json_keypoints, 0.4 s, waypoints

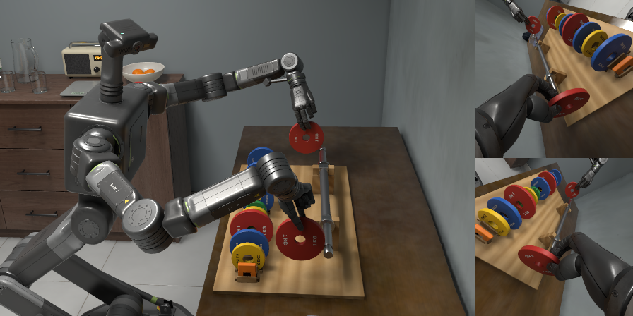R 598 -317 194, 34 1 -94, -1 100 1, 5, tips 16 37 124, 24 57 125, 7 57 125, -10 42 56, -22 42 51. L 605 365 176, 34 0 -94, -2 100 -1, 5, tips 16 -36 124, 24 -57 125, 6 -56 125, -10 -43 56, -22 -41 51. Base. Camera 615 -1563 951, -12 90 -42, 99 11 -3
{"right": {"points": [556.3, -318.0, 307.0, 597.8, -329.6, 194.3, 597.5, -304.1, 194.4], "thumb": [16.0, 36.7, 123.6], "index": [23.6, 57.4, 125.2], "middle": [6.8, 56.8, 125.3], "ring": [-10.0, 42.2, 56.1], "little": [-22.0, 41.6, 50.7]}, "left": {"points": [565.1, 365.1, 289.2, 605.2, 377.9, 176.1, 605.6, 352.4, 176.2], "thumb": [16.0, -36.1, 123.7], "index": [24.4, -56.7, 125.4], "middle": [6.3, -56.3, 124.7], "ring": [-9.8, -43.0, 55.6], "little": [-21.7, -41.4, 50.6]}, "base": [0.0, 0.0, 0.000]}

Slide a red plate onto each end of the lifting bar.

{"right": {"points": [609.7, -341.5, 268.9, 651.0, -351.0, 156.2, 650.8, -331.0, 156.2], "thumb": [24.0, 88.7, 85.6], "index": [17.7, 28.1, 109.0], "middle": [3.5, 28.2, 105.4], "ring": [-10.0, 43.2, 56.1], "little": [-21.6, 41.5, 50.6]}, "left": {"points": [612.0, 370.9, 262.6, 652.4, 381.4, 149.7, 652.8, 361.4, 149.7], "thumb": [25.4, -88.8, 84.2], "index": [16.9, -26.6, 108.2], "middle": [4.6, -31.0, 106.7], "ring": [-9.9, -43.2, 55.4], "little": [-21.0, -40.6, 51.1]}, "base": [0.0, -0.1, 0.000]}
